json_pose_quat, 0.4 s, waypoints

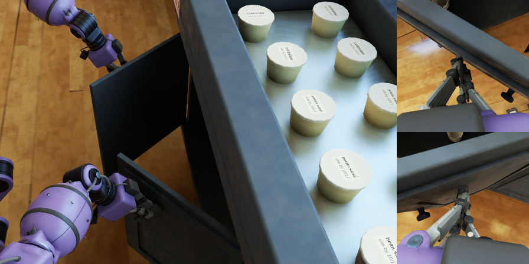R 659 -205 573, 59 7 -81, 13 -99 0, 0. L 644 355 575, 48 -7 -88, -15 -99 -1, 0. Camera 612 -842 1597, 17 66 -74, 98 -19 6
{"right": {"position": [0.659, -0.205, 0.573], "rotation": [0.019, -0.949, -0.061, -0.310], "gripper": 0.000}, "left": {"position": [0.644, 0.355, 0.575], "rotation": [0.016, 0.966, -0.073, 0.248], "gripper": 0.000}}

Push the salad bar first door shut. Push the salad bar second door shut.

{"right": {"position": [0.706, -0.164, 0.573], "rotation": [0.010, -0.941, -0.029, -0.337]}, "left": {"position": [0.688, 0.300, 0.574], "rotation": [0.010, 0.957, -0.031, 0.287]}}
